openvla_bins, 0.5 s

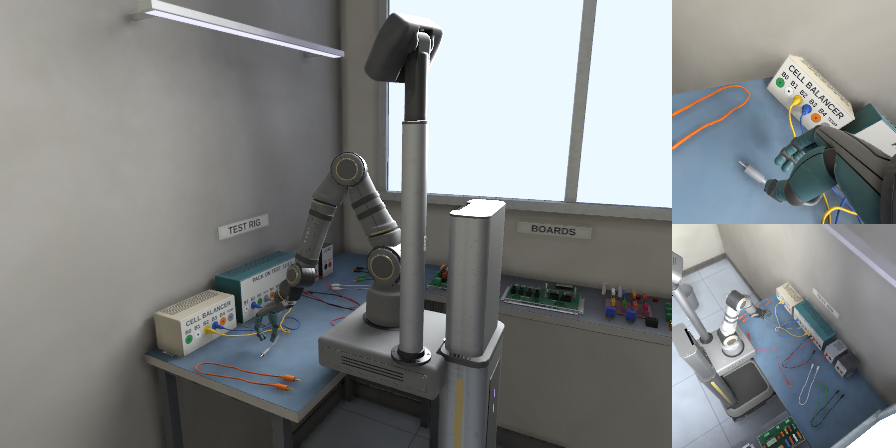R -195 322 1230, 0 99 12, -89 -5 45, 20, tips 13 23 104, 17 56 106, 4 56 105. Base. Camera 625, -2 -98 -22

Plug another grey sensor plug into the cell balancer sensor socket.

127 153 132 128 118 125 65 128 128 128 128 128 128 128 128 128 128 128 128
